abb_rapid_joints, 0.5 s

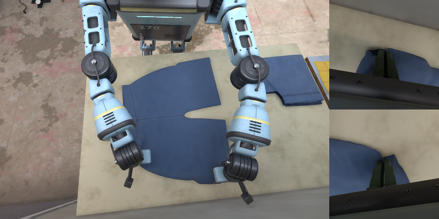R joints 113 -5 -90 25 87 -84 23, 678 -69 16, 0 1 -100, 12 -99 -1, 4. L joints 114 16 -91 30 -95 72 -157, 743 275 18, 21 3 -98, 13 -99 0, 3. Torso joints 366. Base. Camera 719 37 739, -35 -1 -94, -3 100 0
T_ROB_R: MoveAbsJ [113.3,-4.6,-90.3,25.0,87.4,-83.9,22.9], vmax, fine, tool0;
T_ROB_R: g_MoveTo 4.3;
T_ROB_L: MoveAbsJ [113.5,16.3,-91.4,30.5,-95.0,71.6,-157.4], vmax, fine, tool0;
T_ROB_L: g_MoveTo 3.4;
Set_torso [365.5];
Set_base [0.0,0.0,0.0];

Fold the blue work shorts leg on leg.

T_ROB_R: MoveAbsJ [117.8,2.3,-94.2,40.0,90.9,-83.3,31.0], vmax, fine, tool0;
T_ROB_R: g_MoveTo 2.6;
T_ROB_L: MoveAbsJ [118.3,22.5,-91.5,43.4,-95.7,75.4,-150.8], vmax, fine, tool0;
T_ROB_L: g_MoveTo 2.1;
Set_base [-0.1,0.1,0.0];
